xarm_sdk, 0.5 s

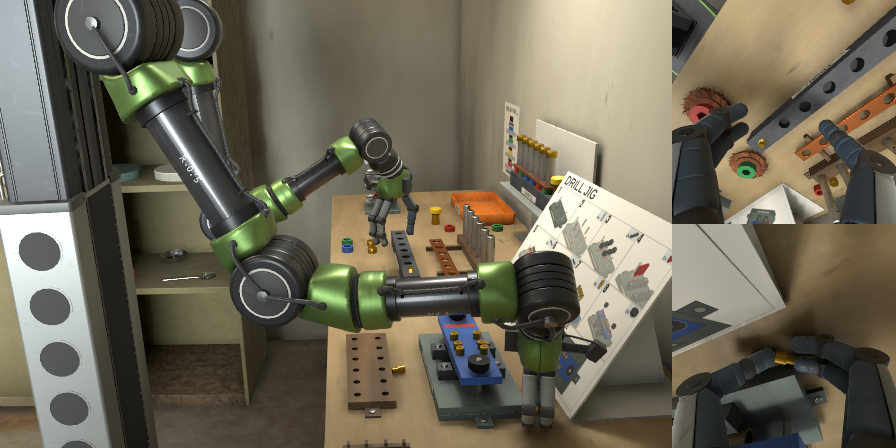R 610 -276 1, 0 0 -100, -30 -95 0, 16, tips 0 -17 130, 12 15 130, -12 17 131. L 482 297 101, 0 0 -100, 77 64 0, 78, tips 0 48 146, 12 -47 147, -12 -47 147. Base. Camera 321 -1038 531, 2 96 -29, 100 -3 -4
right.set_servo_cartesian([609.7, -275.8, 1.5, 179.8, -0.3, -17.5])
right.set_gripper_position(107)
right.move_thumb(0.0, -16.9, 129.8)
right.move_index(11.5, 15.1, 130.3)
right.move_middle(-11.5, 16.9, 131.0)
left.set_servo_cartesian([481.9, 296.9, 100.7, 179.9, 0.2, 129.8])
left.set_gripper_position(527)
left.move_thumb(0.0, 48.1, 145.7)
left.move_index(11.5, -47.3, 146.6)
left.move_middle(-11.5, -47.1, 146.5)
base.move(0.0, 0.0, 0.0)

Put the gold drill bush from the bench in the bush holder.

right.set_servo_cartesian([609.6, -275.7, -0.6, 179.7, -0.3, -17.5])
right.set_gripper_position(94)
right.move_thumb(0.0, -18.9, 129.3)
right.move_index(11.5, 5.9, 130.7)
right.move_middle(-11.5, 18.1, 130.6)
left.set_servo_cartesian([481.7, 296.8, 100.8, 179.8, 0.3, 129.8])
left.set_gripper_position(531)
left.move_thumb(0.0, 48.0, 145.8)
left.move_middle(-11.5, -47.5, 146.5)
